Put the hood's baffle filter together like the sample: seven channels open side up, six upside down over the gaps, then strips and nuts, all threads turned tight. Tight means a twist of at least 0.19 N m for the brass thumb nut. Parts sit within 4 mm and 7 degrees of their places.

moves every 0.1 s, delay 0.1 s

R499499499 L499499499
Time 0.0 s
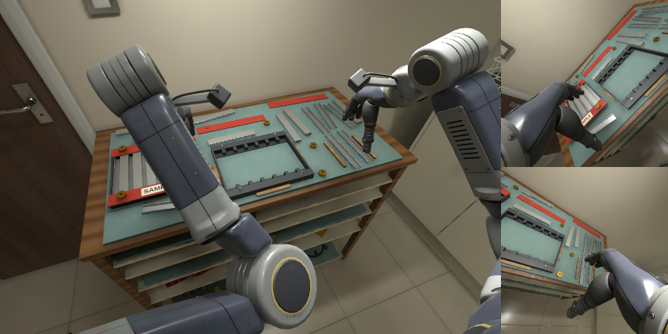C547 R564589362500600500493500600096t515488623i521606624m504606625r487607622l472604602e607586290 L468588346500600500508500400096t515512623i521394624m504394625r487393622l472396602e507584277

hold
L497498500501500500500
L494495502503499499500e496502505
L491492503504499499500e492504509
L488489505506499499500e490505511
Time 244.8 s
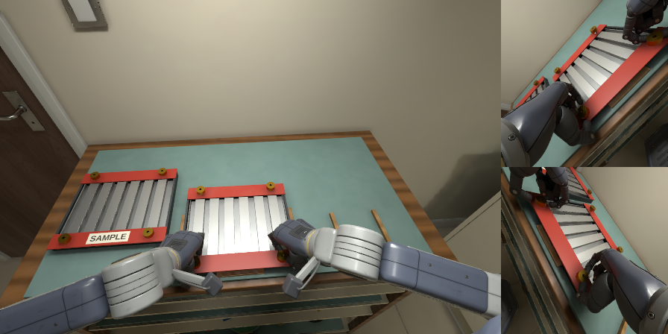C547 R522642311500600501442499581005t519533606i519561607m506545563r490542556l478542551e613599269 L470641306501600500489500401022t516479606i517428607m506457574r490460566l478461560e389604260

L500501498500475502500
L500501498500482501500e523516511
L500501499500490501500
L499500499500496501500
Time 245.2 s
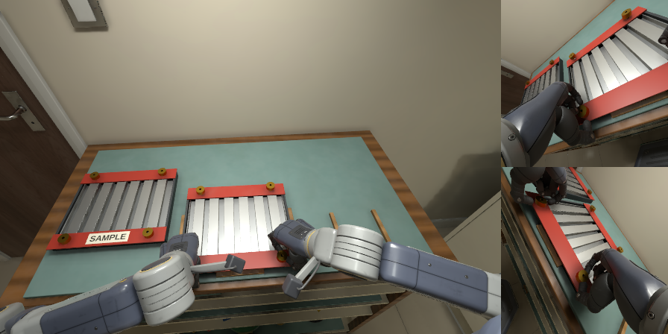C547 R522642311500600501441499581005t519533606i519561607m506545563r490542556l478542551e613599269 L470641306500600500523500403022t516479606i517428607m506457574r490460566l478461560e402616265

hold
hold
L499500500t500499500i500501500
L498500502t501495500i501505500
hold
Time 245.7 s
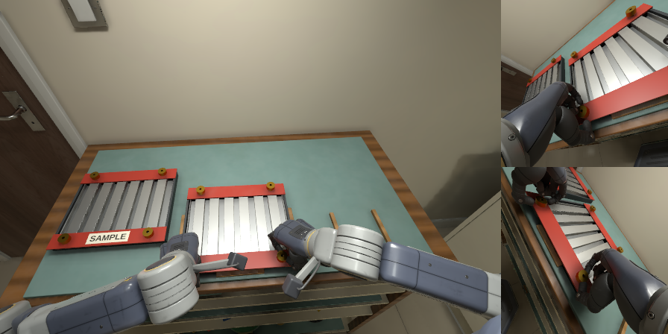C547 R522642311500600501441499581005t519533606i519561607m506545563r490542556l478542551e613599269 L470641306499600500525500403021t516478606i517428607m506457574r490460566l478461560e404616266

Li501505500
Lt500498500i500505500
Li500505500
Lt500503500i500505500
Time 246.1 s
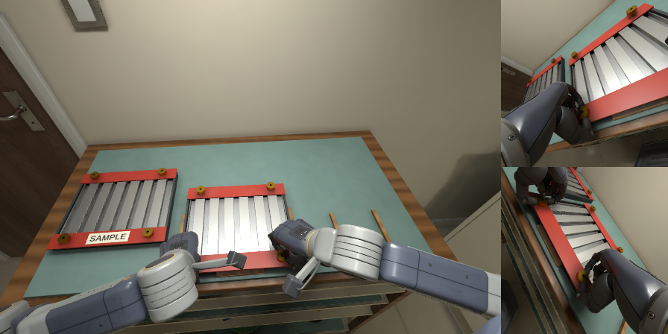C547 R522642311500600501441499581005t519533606i519561607m506545563r490542556l478542551e613599269 L470641307499600500524500403013t517474607i518435608m506457574r490460566l478461560e404616266

Lt500499499i500502499
Lt501491497i502508496m500500497r500500498l501500498
Lt501489496i502509495r500500497
Lt500493498i501507497m500500497r500500497l501500497
L500499499500503499500t501491497i501509496m500500497r500500497
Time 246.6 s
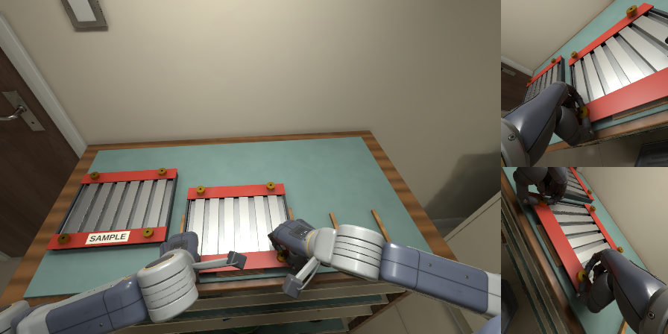C547 R522642311500600501441499581005t519533606i519561607m506545563r490542556l478542551e613599269 L470641307499600500524500403010t517472606i518437607m506457572r490460564l479461558e404616266

L500499500500517499500i502510496m500500497r500500497l500500498
L499500500500532500500t501491497m500500497r500500497l500500498
L499500500500540500500t500490496i502511495m500500497r500500497l500500498e454455485
L499499500500538499500t499488495i501512494m500500497r500500497l500499498
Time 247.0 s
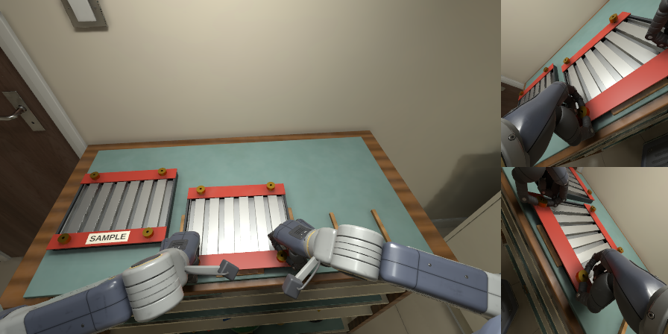C547 R522642311500600501441499581005t519533606i519561607m506545563r490542556l478542551e613599269 L470641307499600500500500400009t519471606i519438607m506457568r490460561l479461555e395610263

L499499499500524499500t499487494i502514493m500500497l500499498
L500499499500509499500t498485493i503515492m500500497r500499498l500499498
Lt498484492i504517490m500499498l500499498
Lt498483491i504518489
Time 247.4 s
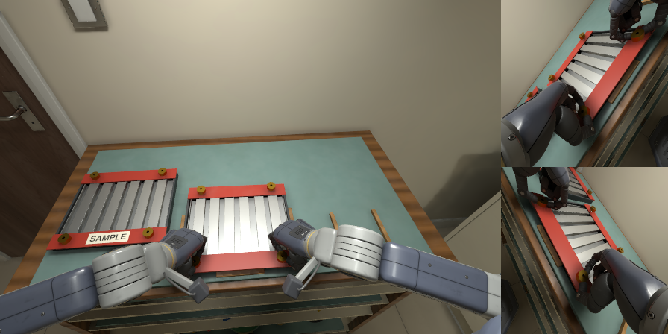C547 R522642311500600501441499581005t519533606i519561607m506545563r490542556l478542551e613599268 L470642307499600500464500407008t521470606i518438608m506457564r490460558l479459552e385597259

L500499499500502499500m500499499r499499499l500499499
L499499499500511500500t497484491
L498500500500520500500
Rt499515490i502485492 L499500500500524500500r500498499e485463503
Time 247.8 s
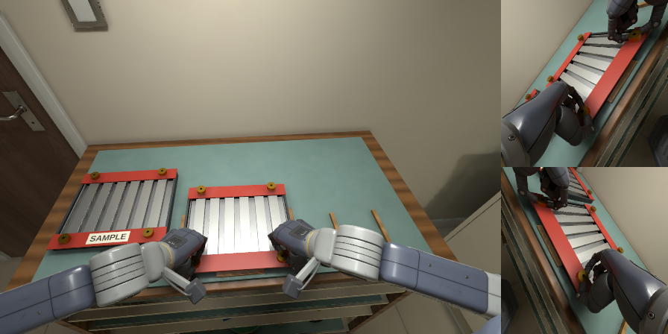C547 R522642311500600501441499581005t519533606i519561607m506545563r490542556l478542551e613599268 L469642307500600500458500409008t522469606i518438607m506455563r490458556l478458551e383595259

L499499500500523499500
L500499500500515499500
hold
Lt492484491
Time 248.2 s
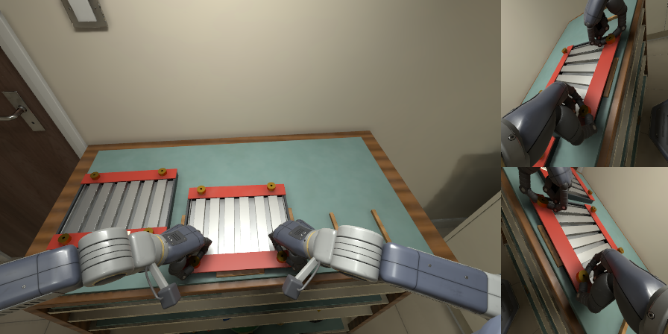C547 R522642311500600501441499581005t518533606i518561607m506545563r490542556l478542551e613599268 L469642308500600500434500425008t525470606i518438607m506455563r490457556l478458551e379582260

hold
L496499501500502500500
L496499502500510500500
L497500502500519501500
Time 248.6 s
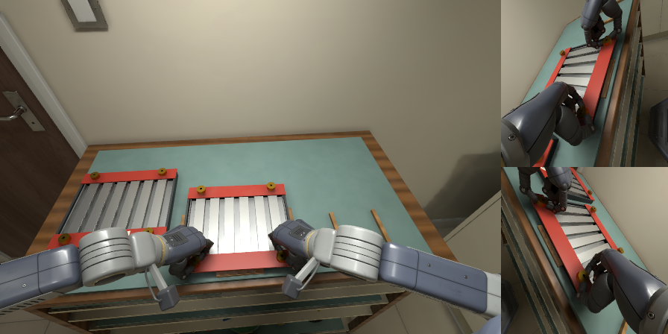C546 R522642311500600501441499581005t518533606i518561607m506545563r490542556l478542551e613599269 L470642307501600500432500427007t521469606i518439607m506455563r490457556l478458551e378581261

L497499503501523500500e501454520
L496499504501522500500
L496499505501514500500
L496499504t492485492
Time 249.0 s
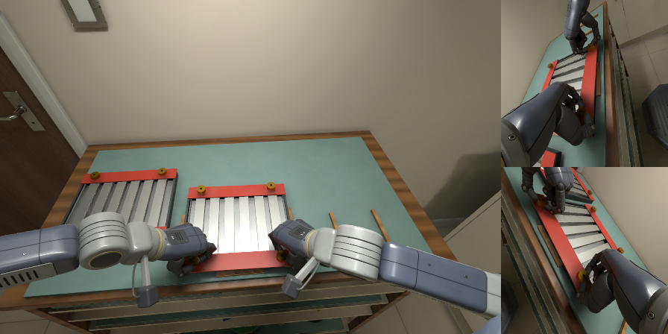C546 R522642311500600501441499581005t518533606i518561607m506545563r490542556l478542551e613599269 L470642307500600500413500450006t524468605i518439607m506455563r490457556l478458551e378566268

hold
hold
Rt499508497i501492497 Lt497493497i502510495
Rt499500500i500499500 L496499504t500500499i500501500
Rt500498500i500501500 Lt500502500i500499500
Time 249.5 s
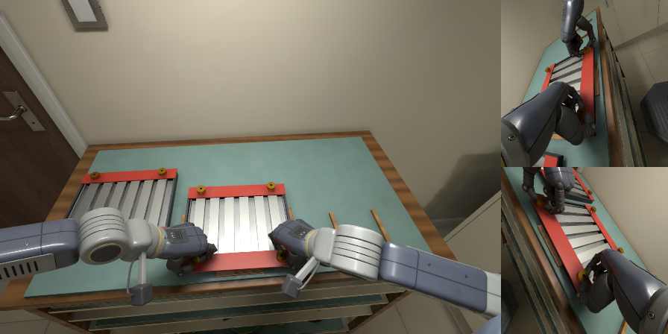C546 R522642311500600501441499581005t518533606i518561607m506545563r490542556l478542551e613599269 L470642307500600500411500454006t525468606i518439608m506455563r490457556l478458551e379564269

Rt500497499i500502499 Lt498503500i500498499
Rt500497499i500503499 Lt497504499i499497499
Rt499493501i499507500m500499503r500499502l500499501 Lt497507500i499492499m500501503r500501502l500501501
Rt498487501i498512500m500499506r500497503l500499504 Lt493513500i498485499m500501507r500504503l501503503
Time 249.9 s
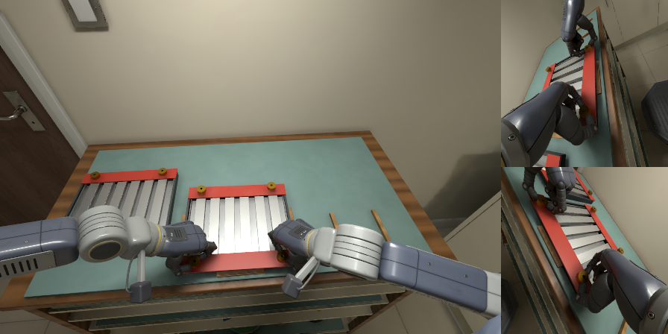C547 R522642311500600501441500581011t518529606i518564607m506545563r490542556l478542551e613599269 L470641308500600501411500454012t525472606i518436608m506455563r490457556l478458551e379563268

Rt497489500m500500506r500499506l500499503 Lt494509501i499490500m500502507r500501505l500501504
Rt499494499m500500506r500499504l501499505 Lt494505500m500500506r500501504l500501503
Rt500499499m500499505r500500503 Lt497501500m500500505r500499505l500499504
R500499499m500499504r500500502l501499504 L500499499t498500500l501501504
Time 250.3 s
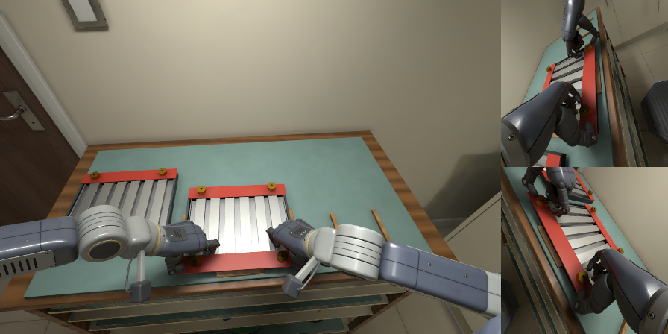C547 R522642311500600501441500581028t516517607i516576607m506544570r490540562l478540555e613599269 L470641308500600500411500454028t518483607i516423607m506457570r490459561l478460555e379563268

R500498499r500500502l500500502 L500498499r500500503l501501504
R500496499r500500502l500500502 L500496499
R500492499r500500502 L500493499r500501501
R500488499r500500502 L501488499r500501501
